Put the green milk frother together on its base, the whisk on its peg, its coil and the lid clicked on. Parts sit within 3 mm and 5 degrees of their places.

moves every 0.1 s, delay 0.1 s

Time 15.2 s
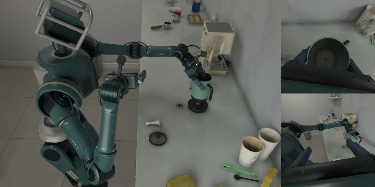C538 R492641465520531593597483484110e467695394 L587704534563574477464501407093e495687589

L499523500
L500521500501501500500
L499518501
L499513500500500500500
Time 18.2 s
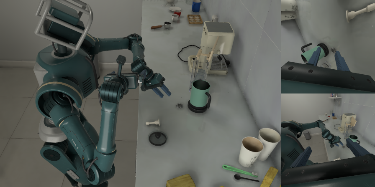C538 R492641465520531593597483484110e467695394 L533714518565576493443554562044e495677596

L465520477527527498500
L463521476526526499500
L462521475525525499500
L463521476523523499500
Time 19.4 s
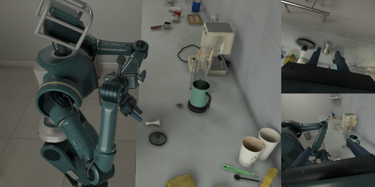C538 R492641465520531593597483484110e467695394 L505731499565576500501499600044e501672564

L508509500
L513516499
L516520499
L516519499
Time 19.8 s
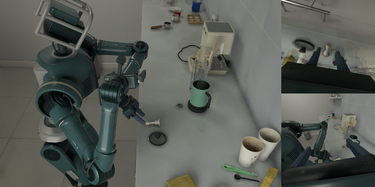C538 R492641465520531593597483484110e467695394 L509735499565576500501499600044e501673565

L514516500500501500460
L509511500500501500460
L505506500500500500461
L502502500
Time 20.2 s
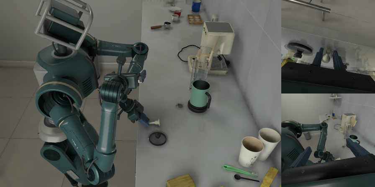C538 R492641465520531593597483484110e467695394 L514741499565576500502498600021e501676566

hold
hold
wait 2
L500496500498499500500
L501491499495497499500
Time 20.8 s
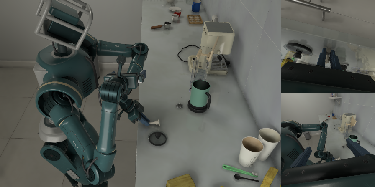C538 R492641465520531593597483484110e467695394 L514741499565576500501499600014e501676567

L507484498490492499500
L515479497484488500500
L527479496478484500500
L536483496473480500500
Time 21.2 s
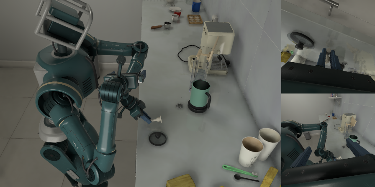C538 R492641465520530593597483484110e467695394 L517736498566575496491513599014e501675570

L540486495469478502500
L540488495467478503500
L539489496467478503500
L537490496468478504500
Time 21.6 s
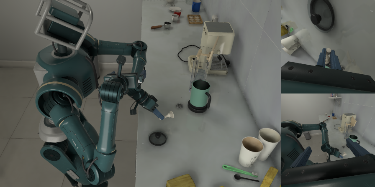C538 R492641465520531593597483484110e467695394 L535729496567572483460555573014e499682581

L536491498467479506500
L536492499467479508500
L535493502467480509500
L535494503468481509500
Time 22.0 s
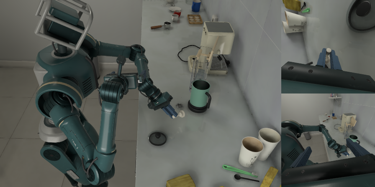C538 R492641465520531593597483484110e467695394 L548725496568568472440573531014e496689585

L535496507467481510500
L533497510467481512500
L528498518468482514500
L519498524468483514500
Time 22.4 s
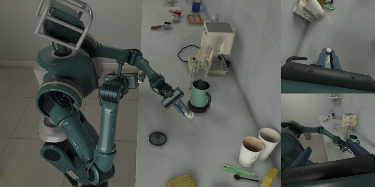C538 R492641465520531593597483484110e467695394 L562724498568562460427565478014e492697588

L499499527469484514500
L480500526471485514500
L473504521476488513500
L476509516480491512500
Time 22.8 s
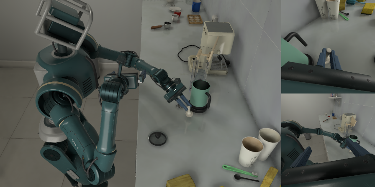C538 R492641465520531593597483484110e467695394 L563723509566555449428530438014e484706597

L486513509485493509500
L495514503490495506500
L499511499495498503500
L500507499497499502500
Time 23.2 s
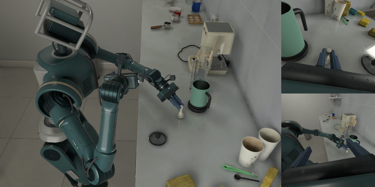C538 R492641465520531593597483484110e467695394 L556728513565551444433504426014e475713603

hold
hold
hold
L500500499500500500524
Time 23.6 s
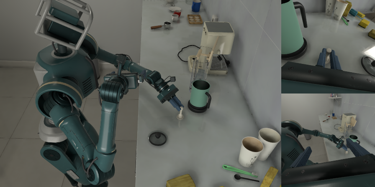C538 R492641465520531593597483484110e467695394 L556730513565551443434501425014e474714602

L499500500
L497498503501498501500
L494496509502496503500
L491496520505489508500
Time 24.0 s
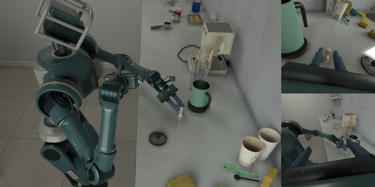C538 R492641465520531593597483484110e467695394 L555729514565553445436501424038e474714603

L489497532507483513526e501493508
L491501543509478516500e504490507
L495506549510476517500e506489505
L497507540508481514500
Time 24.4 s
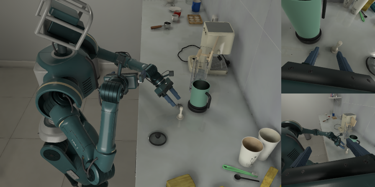C538 R492641465520531593597483484110e467695394 L551729528565568468456499410061e474712605

L498505527505488509500
L499503514503494504500
hold
hold
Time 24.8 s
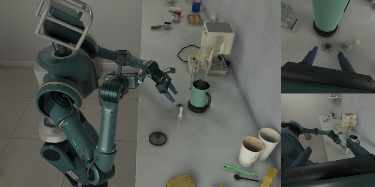C538 R492641465520531593597483484110e467695394 L550730538561577482471501404064e475710607

hold
hold
L504504499
L508509497
L512516496
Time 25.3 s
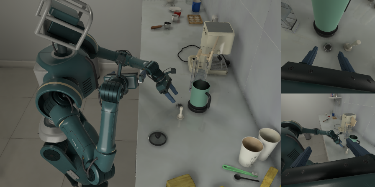C538 R492641465520531593597483484110e467695394 L552731538561577482471501404064e475710606

L515520495
L515520495
L513517496500500500460
L508511497500500500460
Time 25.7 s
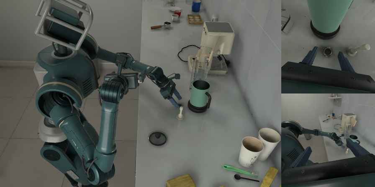C538 R492641465520531593597483484110e467695394 L558740535561577482471501404059e477712602

L505506498500500500460
L502502499500500500460
L501500500500500500460
hold
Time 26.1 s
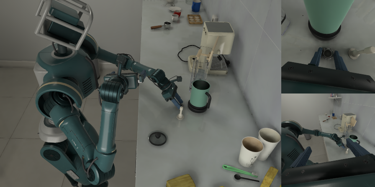C538 R492641465520531593597483484110e467695394 L560742535561577482471501404037e477713601

L500500500
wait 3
L500496500
L500491500
L500481500500501500500
L500473499
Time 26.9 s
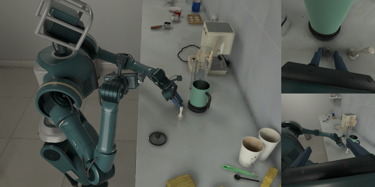C538 R492641465520531593597483484110e467695394 L559740535561577482471501404037e478712601

L499464494500502500500
L498460485500503500500
L497465472500504500500
L496476463500503500500
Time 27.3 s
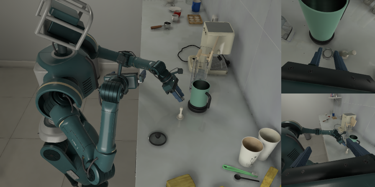C538 R492641465520531593597483484110e467695394 L559724531561577480467501406037e484706598

L496489460500503500500
L496496465
L497500475
L498500485
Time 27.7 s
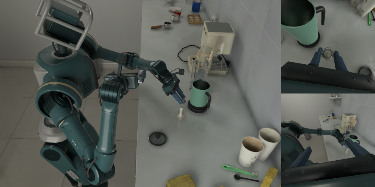C538 R492641465520531593597483484110e467695394 L558720517560577478464502407037e488705589

L499500493
L500500498
hold
hold
hold
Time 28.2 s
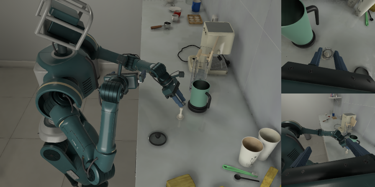C538 R492641465520531593597483484110e467695394 L557720513560577478464501407037e489705586

hold
L500501501
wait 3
L500503500
L500507500501501500500
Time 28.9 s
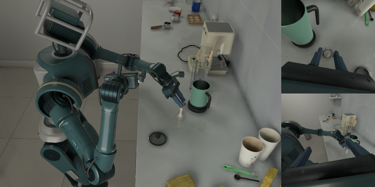C538 R492641465520531593597483484110e467695394 L557720513560577478464501407037e489705586

L500513500502502500500
L500519500
L500525500
L500528500
